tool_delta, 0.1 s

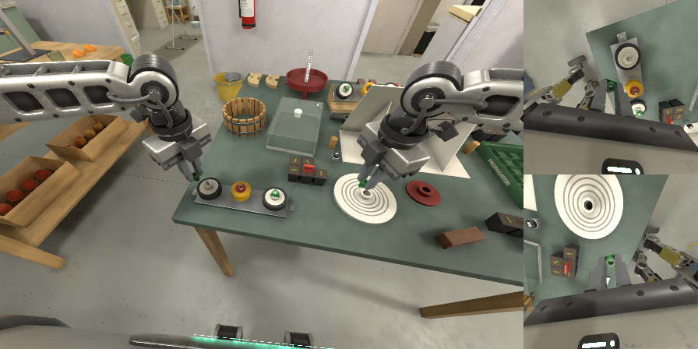R 238 342 267, 0 100 0, 30 0 -96, 16. L -158 341 287, 0 100 0, 64 0 77, 15. Base. Camera 513, 0 77 64, 100 0 0

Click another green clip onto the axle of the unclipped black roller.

R500500500500500500484 L507508501500500497485 B500500500
